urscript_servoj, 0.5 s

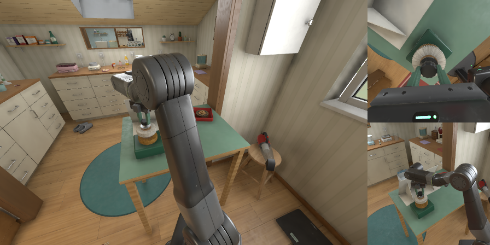R joints -57 33 64 0 83 -117, 412 420 205, 0 0 -100, -12 -99 0, 40. Torso joints 394. Base. Camera -86 30 613, 78 26 -57, 32 -95 0
servoj([-0.9914, 0.5702, 1.1234, 0.0007, 1.4440, -2.0342])
rq_move(163)
set_torso([0.394])
set_base([0.000, 0.000, 0.0000])

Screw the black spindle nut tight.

servoj([-0.9920, 0.5709, 1.1223, -0.0018, 1.4461, -0.9362])
rq_move(254)
set_base([0.000, 0.000, 0.0002])
